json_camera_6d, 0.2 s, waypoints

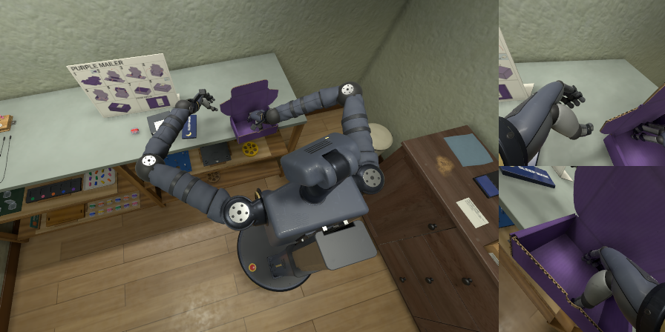R 32 -210 1211, -3 42 90, -59 -74 33, 92, tips 15 -6 124, 21 101 125, 4 101 125, -12 101 121, -28 101 104. L -178 -308 1122, 60 14 78, 34 85 -41, 47, tips 15 -16 125, 21 -78 126, 4 -78 125, -12 -79 121, -27 -80 109. Base. Camera 1810, 2 -44 -90
{"right": {"position": [0.032, -0.210, 1.211], "rotation": [-0.807, 0.524, -0.271, -0.589, -0.738, 0.329], "gripper": 0.092, "thumb": [0.015, -0.006, 0.124], "index": [0.021, 0.101, 0.125], "middle": [0.004, 0.101, 0.125], "ring": [-0.012, 0.101, 0.121], "little": [-0.028, 0.101, 0.104]}, "left": {"position": [-0.178, -0.308, 1.122], "rotation": [0.722, -0.510, -0.467, 0.335, 0.849, -0.408], "gripper": 0.047, "thumb": [0.015, -0.016, 0.125], "index": [0.021, -0.078, 0.126], "middle": [0.004, -0.078, 0.125], "ring": [-0.012, -0.079, 0.121], "little": [-0.027, -0.080, 0.109]}, "base": [0.000, 0.000, 0.000]}

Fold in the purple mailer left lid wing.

{"right": {"position": [0.034, -0.203, 1.223], "rotation": [-0.809, 0.520, -0.273, -0.588, -0.728, 0.353], "gripper": 0.077, "thumb": [0.018, -0.004, 0.125], "index": [0.021, 0.101, 0.125], "middle": [0.004, 0.096, 0.126], "ring": [-0.013, 0.105, 0.121], "little": [-0.028, 0.101, 0.104]}, "left": {"position": [-0.157, -0.316, 1.129], "rotation": [0.628, -0.528, -0.572, 0.335, 0.847, -0.414], "gripper": 0.047, "thumb": [0.015, -0.016, 0.125], "index": [0.021, -0.078, 0.126], "middle": [0.004, -0.079, 0.126], "ring": [-0.012, -0.079, 0.121], "little": [-0.027, -0.080, 0.109]}, "base": [0.000, 0.000, 0.000]}
